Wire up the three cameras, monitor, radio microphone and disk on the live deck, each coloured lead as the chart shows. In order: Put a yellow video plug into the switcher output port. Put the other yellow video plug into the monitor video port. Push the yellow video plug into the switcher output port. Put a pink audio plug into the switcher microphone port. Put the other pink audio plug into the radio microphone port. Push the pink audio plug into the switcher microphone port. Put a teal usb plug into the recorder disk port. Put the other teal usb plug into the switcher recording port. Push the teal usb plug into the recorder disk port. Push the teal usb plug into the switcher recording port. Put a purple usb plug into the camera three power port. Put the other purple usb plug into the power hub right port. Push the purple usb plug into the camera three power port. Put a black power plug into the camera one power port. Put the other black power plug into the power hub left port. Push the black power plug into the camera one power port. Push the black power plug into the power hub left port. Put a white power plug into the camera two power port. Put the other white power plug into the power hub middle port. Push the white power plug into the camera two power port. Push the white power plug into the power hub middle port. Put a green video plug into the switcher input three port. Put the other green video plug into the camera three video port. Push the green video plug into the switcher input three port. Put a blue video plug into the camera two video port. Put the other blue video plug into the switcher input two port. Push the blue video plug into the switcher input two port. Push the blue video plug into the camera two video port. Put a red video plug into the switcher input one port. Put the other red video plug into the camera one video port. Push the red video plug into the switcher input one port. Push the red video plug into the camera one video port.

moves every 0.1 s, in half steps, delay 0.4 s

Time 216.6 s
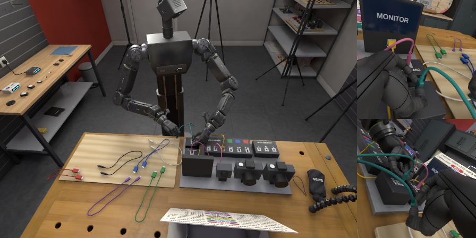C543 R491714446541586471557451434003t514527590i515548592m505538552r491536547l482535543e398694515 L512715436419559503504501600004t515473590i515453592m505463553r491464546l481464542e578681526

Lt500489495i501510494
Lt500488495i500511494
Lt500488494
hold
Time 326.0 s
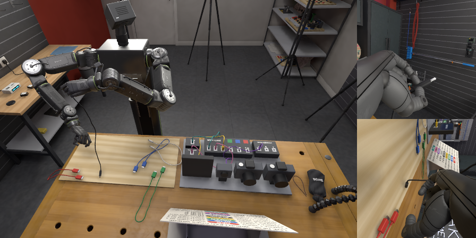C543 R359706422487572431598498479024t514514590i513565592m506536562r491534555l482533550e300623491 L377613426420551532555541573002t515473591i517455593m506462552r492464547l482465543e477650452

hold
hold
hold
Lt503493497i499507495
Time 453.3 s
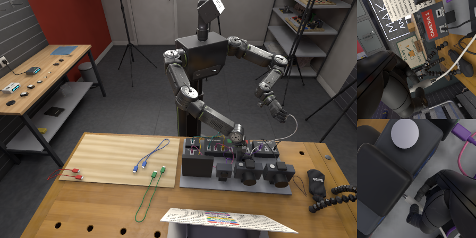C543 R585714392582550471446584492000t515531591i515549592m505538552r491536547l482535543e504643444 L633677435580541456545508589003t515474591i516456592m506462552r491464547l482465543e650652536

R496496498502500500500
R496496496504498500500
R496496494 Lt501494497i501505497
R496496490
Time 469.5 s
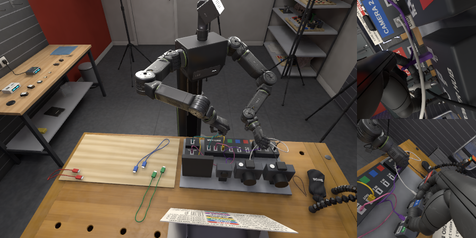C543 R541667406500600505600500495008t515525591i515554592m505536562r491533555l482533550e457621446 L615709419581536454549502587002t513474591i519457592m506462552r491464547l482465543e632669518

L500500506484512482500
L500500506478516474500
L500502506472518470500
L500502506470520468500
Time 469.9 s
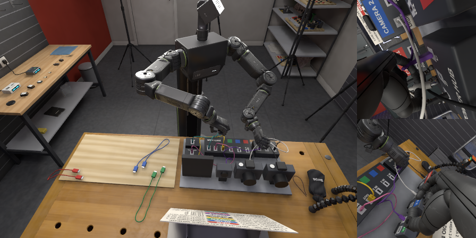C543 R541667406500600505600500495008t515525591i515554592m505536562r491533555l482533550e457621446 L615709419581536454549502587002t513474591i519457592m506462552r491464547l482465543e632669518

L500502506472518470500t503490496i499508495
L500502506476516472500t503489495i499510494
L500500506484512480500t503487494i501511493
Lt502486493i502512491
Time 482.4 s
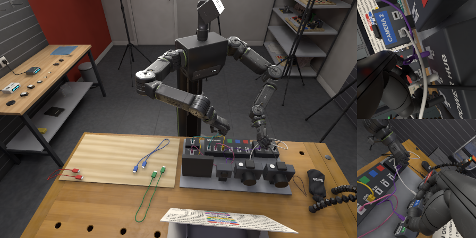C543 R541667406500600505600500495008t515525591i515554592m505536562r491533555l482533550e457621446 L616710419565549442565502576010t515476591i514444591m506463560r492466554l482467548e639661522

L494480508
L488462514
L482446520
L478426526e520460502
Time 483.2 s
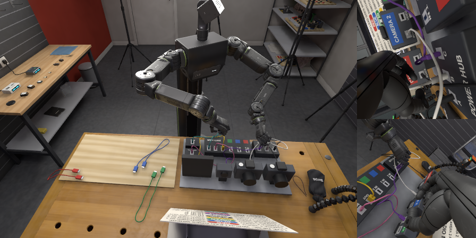C543 R541667406500600505600500495008t515525591i515554592m505536562r491533555l482533550e457621446 L614704421565549442565502576009t515476590i515445592m506464562r492466555l482467550e641659523

L510414548518510548500
L518432540526510562500
L522444534531508570500
L526448530535506572500
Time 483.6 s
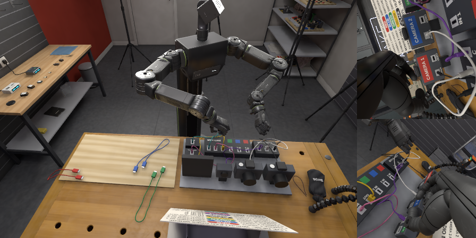C543 R541667406500600505600500495008t515525591i515554592m505536562r491533555l482533550e457621446 L610688427563551441567504575009t515476590i515445592m506464562r492466555l482467550e645651525

L526450530539502572500
L528450528541500572500
L528450528541496572500
L528450526541494570500
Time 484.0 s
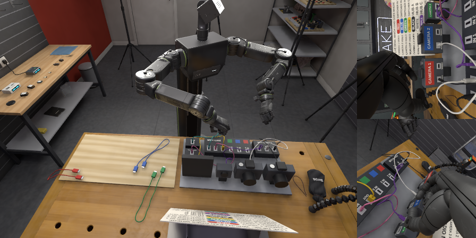C543 R541667406500600505600500495008t515525591i515554592m505536562r491533555l482533550e457621446 L613678434536578449567517573009t515476590i515445592m506464562r492466555l482467550e653637535

L526450526543492568500
L524454526542492562500
L520460522536492552500
L514472518526494538500
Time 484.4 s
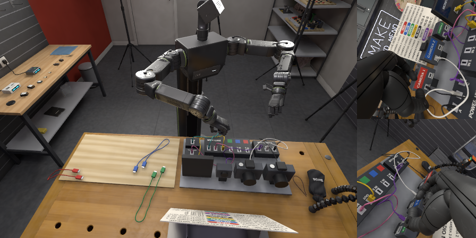C543 R541667406500600505600500495008t515525591i515554592m505536562r491533555l482533550e457621446 L616672439503595469558524578009t515476590i515445592m506464562r492466555l482467550e655629540

L506482512516496522500
hold
hold
hold
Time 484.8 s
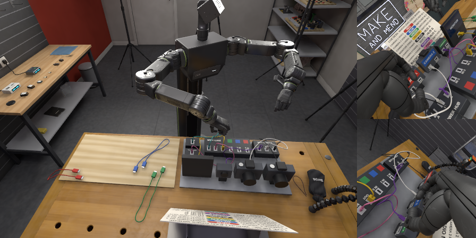C543 R541667406500600505600500495008t515525591i515554592m505536562r491533555l482533550e457621446 L619665443475596488547523585009t515476590i515445592m506464562r492466555l482467550e655630541

hold
Rt500499501i500501502
Rt500494507i499508508
Rt499482513i497521513
Rt499472512i498529510
Rt500473505i500524503
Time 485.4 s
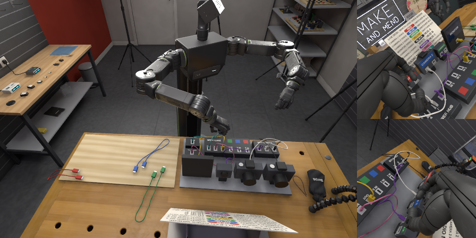C543 R541667406500600505600500495008t515525591i515554592m505536562r491533555l482533550e457621446 L619664444471595491545522586009t515476590i515445592m506464562r492466555l482467550e655630541

Rt499483500i501513498
Rt499491499
Rt498496499
hold
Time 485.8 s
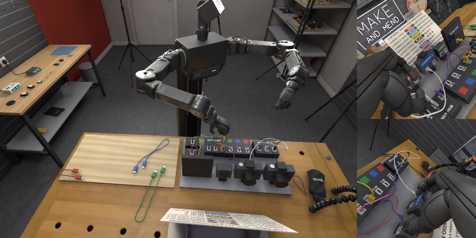C543 R541667406500600505600500495044t514502605i512582606m505536563r491533555l482533550e457621446 L619664444471595491545522586009t515476590i515445592m506464562r492466555l482467550e655630541

hold
Lt500500501i500499502
Lt500505506i498492508
Lt500518513i498479513
Lt500528513i499472510
Lt498527506i500476503
Lt498517500i501487499
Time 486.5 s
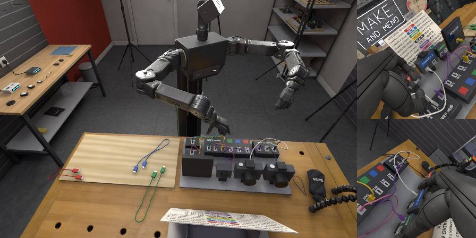C543 R541667406500600505600500495060t512489603i513587604m505536563r491533555l482533550e457621446 L619664444471595491545522586010t515476591i514445593m506464562r492466555l482467550e655630541

Lt498509498
Lt499504499
hold
B499497497
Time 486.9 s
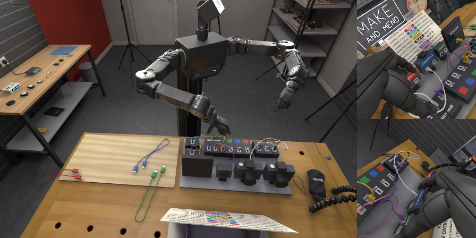C543 R541667406500600505600500495060t512489603i513587604m505536563r491533555l482533550e457621446 L619664444471595491545522586050t514502605i512416605m506463562r492466555l482467550e655630541

B497488489
B494475477
B491462465
B488451455
B486443448
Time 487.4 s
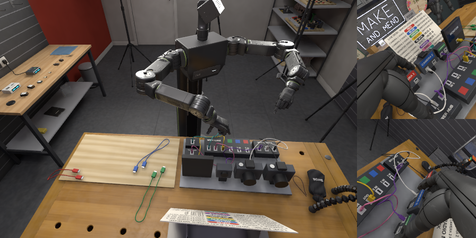C543 R540667406500600505600500495060t512489603i513587604m505536563r491533555l482533550e454621446 L618664443470595491545522586061t512511603i513411604m506463562r492466555l482467550e653630539

B484439444
B483439443
R506496506 B484441445
B486447450
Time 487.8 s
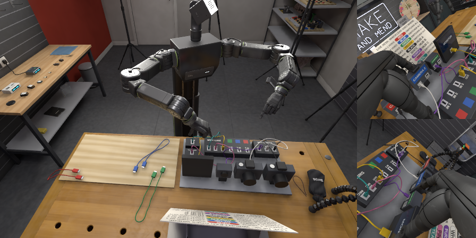C543 R514667403500600505599500486060t512489603i513587604m505536563r491533555l482533550e433621450 L595664433470595494553522582061t512511603i513411604m506463562r492466555l482467550e639630526

B489455458
B492467469
B495480482
hold
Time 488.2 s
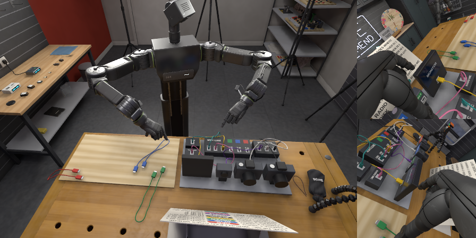C543 R458667404502600505595500469060t512489603i513587604m505536563r491533555l482533550e384621466 L542664419470595499566522571061t512511603i513411604m506463562r492466555l482467550e601630501

hold
hold
hold
L490498502500500500500
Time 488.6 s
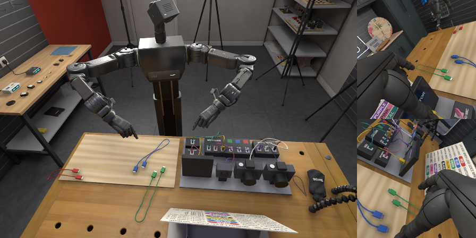C543 R433667407503600505592499461060t512489603i513587604m505536563r491533555l482533550e370620473 L519664416470595501572522566061t512511603i513411604m506463562r492466555l482467550e587630495

hold
hold
hold
hold
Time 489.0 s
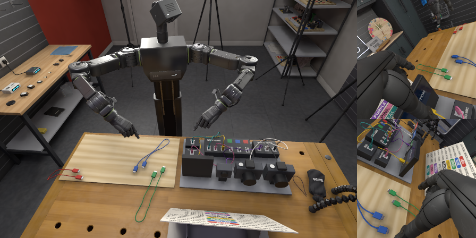C543 R436667407502600505592500462060t512489603i513587604m505536563r491533555l482533550e370621473 L522664416469595501572522566061t512511603i513411604m506463562r492466555l482467550e588630495

R522518496500498500500t500504501i500495501 Lt500496501i499504501
R538542490t500510501i500490501 Lt500490501i499510501
R564570482500494500500t500511501i500488500 Lt500489501i500512501
R582590477500494500500t500513500i500492499 Lt500487500i500510500
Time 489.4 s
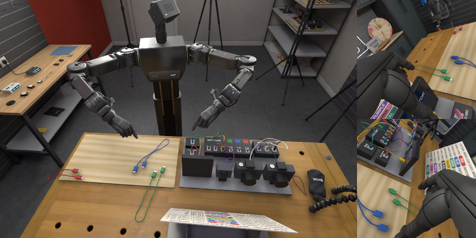C543 R435667407502600505592500462060t512489603i513587604m505536563r491533555l482533550e370621473 L520664416469595501572522566061t512511603i513411604m506463562r492466555l482467550e588630495

R598604473498492500500t500512500i500493499 Lt500489500i500509500
R604610471498492500500t500507500i500496500m500500499 Lt500495500i500504500
R604614473498492500500t500502500m501500500 Lt500498500i500501500
R600616475498492500500t500502500i500497500
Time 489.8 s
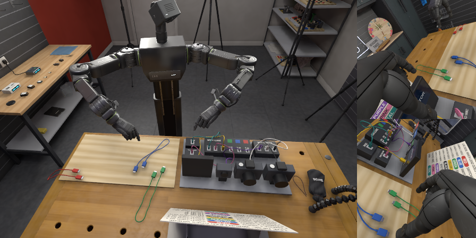C543 R440672406502600505593500463046t513498604i513577606m505536563r491533555l482533550e373622470 L521664416469595501572522566047t513502605i512422606m506463562r492466555l482467550e588630495

R586622479498494500500t500508500i500491500m500500499r500501499l500500499 Lt500493500i500506500r500500499l500500499
R568626485t500501500i500498500m499500500r500501500l501500500 Lt500499500i500501500r499500500l501500500
R546616492i500502500 Lt500498500i500502500r499500500
R528596498t500497500m500500501r500500501l500500501 Lt500501500r500500501
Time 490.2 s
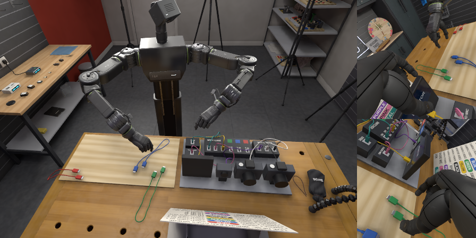C543 R455688401501600506594501467033t513508604i513570605m505536562r491533555l482533550e386631461 L521664416469595501572522566035t513493604i512429606m506463562r492466555l482467550e588630495

R514562502
hold
R500512502498500500500
hold
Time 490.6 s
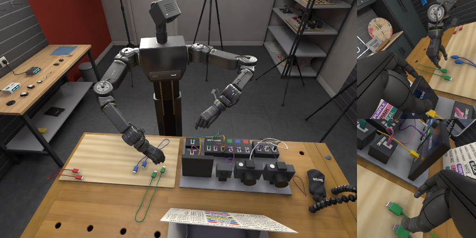C543 R467708398501600506595501470028t513511604i513567605m505536562r491534555l483533550e401642457 L521664416469595501572522566031t512490605i512431606m506463562r491466555l482467550e588630495

hold
hold
hold
hold
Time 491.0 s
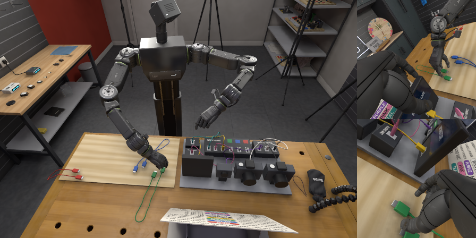C543 R469716397501600505595501470030t512509604i513569605m505536563r491534556l482533550e405647457 L521664416469595501572522566031t512490605i512431606m506463562r492466556l482467550e588630495

R496496502 L496498504
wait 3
R504510506t500504500i500497500
R510522510500498498500t500506500i500495500 L498498502
R514538514i500495500
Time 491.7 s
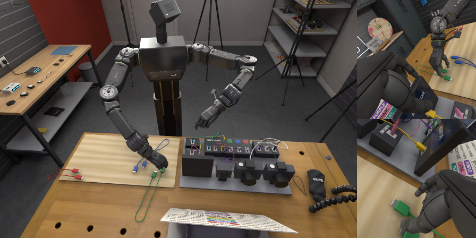C543 R469716397501600505595501470030t512509604i513569605m505536563r491534556l482533550e405647457 L521664416469595501572522566031t512490605i512431606m506463562r492466556l482467550e588630495

R514544514t500505500i500495500
R510544512498498500500t500504500i500495500
R506538508498498500500t500504500i500495500
Rt500504500i500495500
R498512502t500504500i500495500
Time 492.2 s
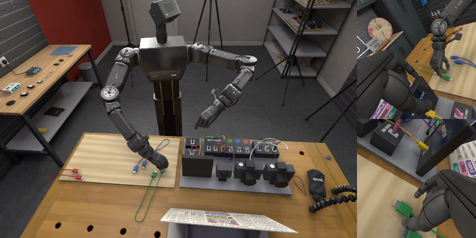C543 R471720398502600505596500470023t513515605i513564605m505536563r491534556l482533550e407650458 L521664416469595501572522566031t512490605i512431606m506463562r492466556l482467550e588630495

Rt500504500i500495500
Rt500505500i500495500
Rt500505500i500495500
Rt500504500i500495500
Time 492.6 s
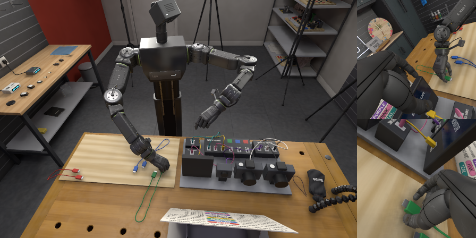C543 R472725399502600505596500471015t513519605i513558605m505536563r491534556l482533550e409654458 L521664416469595501572522566031t512490605i512431606m506463562r492466556l482467550e588630495

Rt500503499i500496499
Rt501510497i502489496m500500498r500500498l500500498
Rt502517494i503483493m500500497l501500498
Rt502520493i503482493r500500497
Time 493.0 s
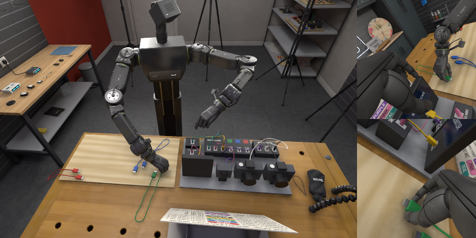C543 R472726399502600505596500471009t513524605i513553606m505536563r491534556l482533550e410654458 L521664416469595501572522566031t512490605i512431606m506463562r492466556l482467550e588630495

Rt502520493i503482493m500500497l501500498
Rm500500497r500500498
Rr500500498l500500498
Rm500500497r500500498l500500498
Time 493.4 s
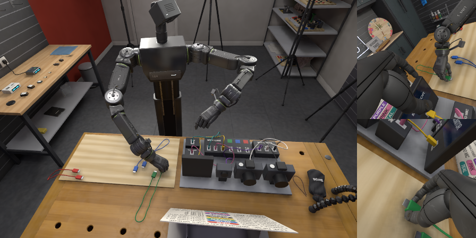C543 R472726399502600505596500471007t513524604i513552605m505537561r491534554l482533549e410654458 L521664416469595501572522566031t512490605i512431606m506463562r492466556l482467550e588630495

hold
R500484504m500500497r500500498l500501498 L492498500502500502500
R500460504 L484496494508498506500
R498428506494496498500 L474494488514498510500
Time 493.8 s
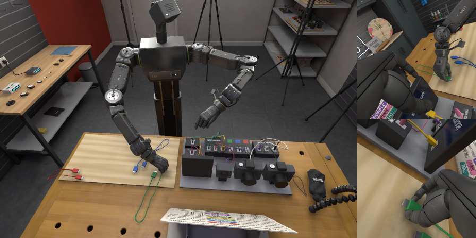C543 R472726399502600505596500471006t513525604i515552605m505537557r492534551l482533546e409654458 L521664416469595501572522566031t512490605i512431606m506463562r492466556l482467550e588630495

R496400508486486496500m500501498r500501498l500501498 L466494482518498514500
R492392514472474490500 L456494478522496516500
R490398518458460486500 L448492474528496520500
R490410522448450482500 L444492470530494522500
